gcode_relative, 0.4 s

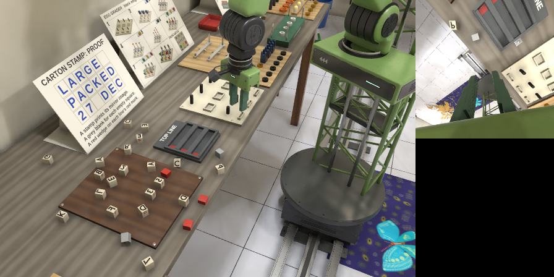R 640 -9 962, -1 0 -100, 5 -100 0, 30. Base. Camera 1262 670 1611, -46 -61 -64, -80 60 0

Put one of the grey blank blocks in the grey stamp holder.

G91 G1 X13.1 Y1.7 Z-17.3 A-0.4 B-0.1 C0.7 S30.0
